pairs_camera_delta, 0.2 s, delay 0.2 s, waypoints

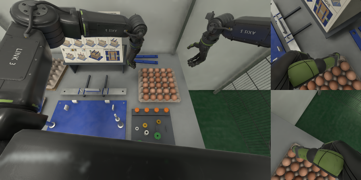R 295 -188 618, -59 24 77, 80 28 53, 23, tips 80 53 99, 21 91 126, 4 91 125, -12 90 122, -28 89 109. L 29 -177 620, 57 27 78, 82 -26 -51, 21, tips 84 -55 94, 21 -91 126, 4 -91 125, -12 -90 122, -28 -89 109. Base. Camera 1409, 0 -51 -86

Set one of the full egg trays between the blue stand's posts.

R: position x=+4 y=+2 z=+2 rotation rx=-0.2 ry=+1.4 rz=-1.9 grip=+1 index index_x=+0 index_y=+0 index_z=+0 middle middle_x=+0 middle_y=+0 middle_z=+0 ring ring_x=+0 ring_y=+1 ring_z=+0 little little_x=+0 little_y=+2 little_z=-1 | L: position x=+0 y=-1 z=+0 rotation rx=+0.1 ry=+0.3 rz=+0.7 grip=-1 thumb thumb_x=-3 thumb_y=+1 thumb_z=+3 index index_x=+0 index_y=+0 index_z=+0 middle middle_x=+0 middle_y=+0 middle_z=+0 ring ring_x=+0 ring_y=+0 ring_z=+0 little little_x=+0 little_y=-3 little_z=-1 | base forward=+0 left=-1 turn_left=+0.0
